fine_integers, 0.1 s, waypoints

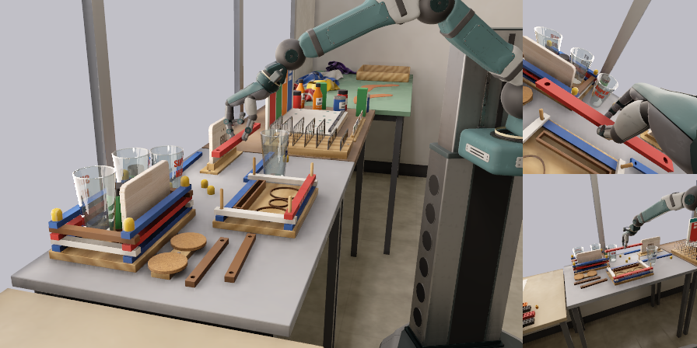R -8 -720 990, 21 -10 -97, -42 -91 0, 8, tips 15 30 125, 15 62 125, 7 44 67. Base. Camera 1246 -832 1312, -94 13 -32, 13 99 1
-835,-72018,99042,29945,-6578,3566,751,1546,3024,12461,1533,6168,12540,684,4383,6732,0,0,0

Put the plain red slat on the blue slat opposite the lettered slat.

-187,-71975,94889,29914,-6686,3628,0,1574,3456,12357,1557,5741,12422,680,4391,6758,8,0,2
